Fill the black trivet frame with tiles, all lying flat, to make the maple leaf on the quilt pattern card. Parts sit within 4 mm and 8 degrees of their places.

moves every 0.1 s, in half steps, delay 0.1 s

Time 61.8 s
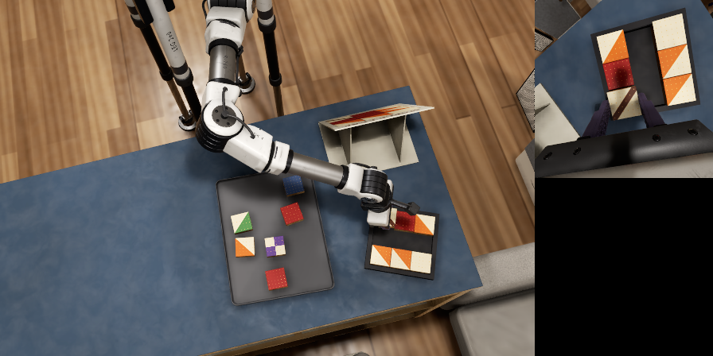C570 R554846346527596495483500401048e457759374

R500510500
R500516500
R500520500
R500520502
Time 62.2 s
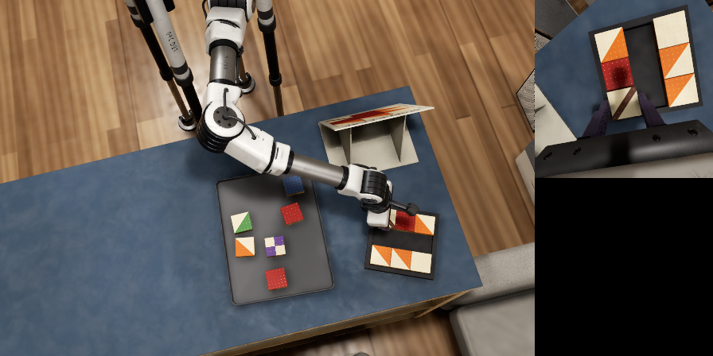C570 R554849346527596494483499401048e457760374

R498514504500502500514
R498506504500500500512
hold
hold
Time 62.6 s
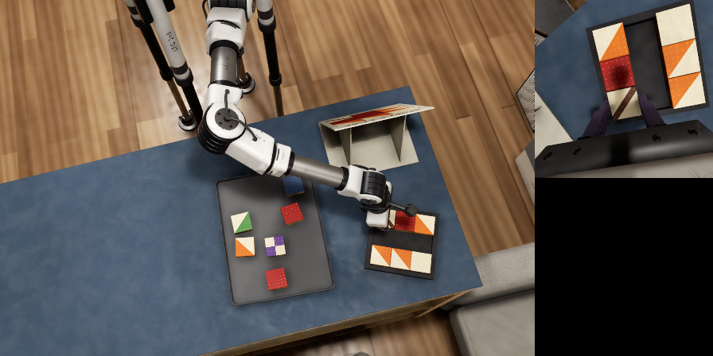C570 R554850346527596494483499401050e457761374

hold
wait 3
R500484500
R496466496500504500500
R474458485498514496500
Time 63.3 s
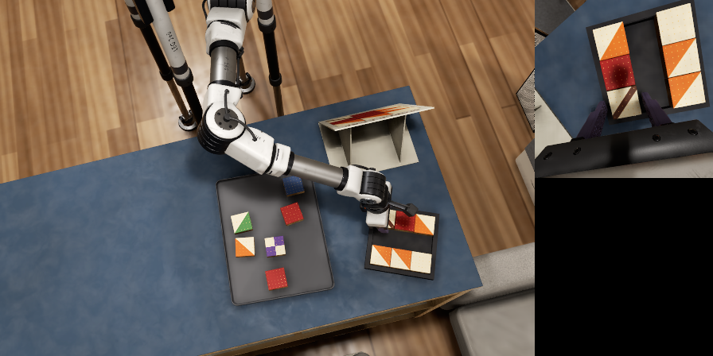C570 R554850347527596494483499401060e457761374

R449462471497526494500
R427472460499536492500
R419478454497540490500
R412486453497542490500
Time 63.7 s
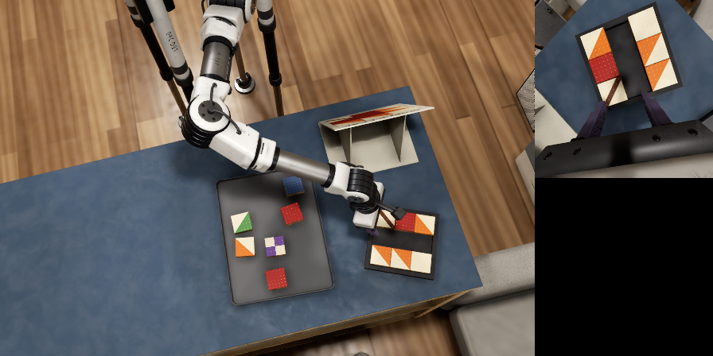C570 R543842341530595487465499406060e444753376

R412488453495540490500
R412492451495540490500
R412494451495542490500
R410498451493542493500
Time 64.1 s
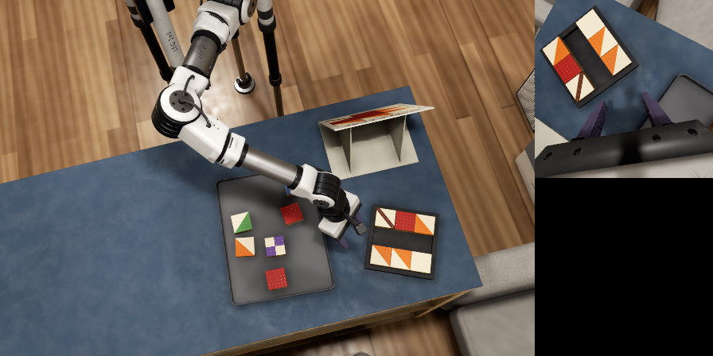C570 R526839331531592475440499420060e431748381

R410500453493542493500
R410504453493540493500
R410506453491540493500
R410508453491542495500
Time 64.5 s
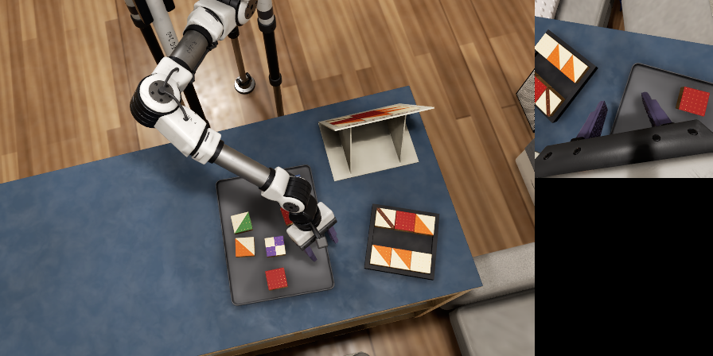C570 R508840322527589463420500441060e421746385

R412510453491542495500
R412516453492542497500
R415522457490540497500
R432524467492532497500
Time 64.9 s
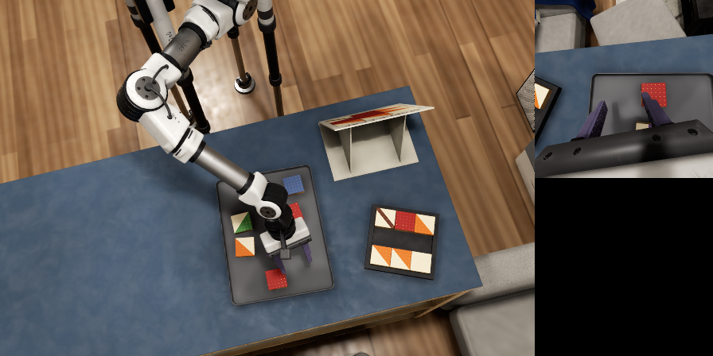C570 R490842312518585451406500466060e415749388

R451522477494524499500
R474512487496514500500
R491506495
hold
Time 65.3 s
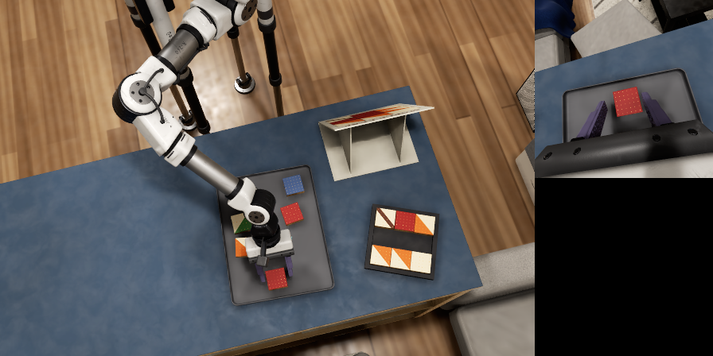C570 R481845308511583445402500480060e413752389

hold
hold
R499518494500498500500
R499536490
R499536492500498500500
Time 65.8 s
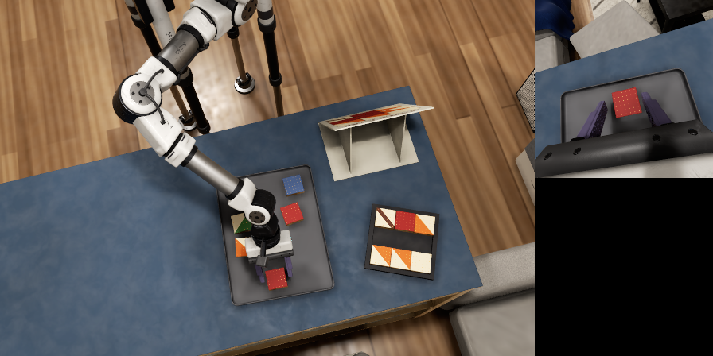C570 R481848308511583445402500480060e413755388

R502520496
hold
R500502500
hold
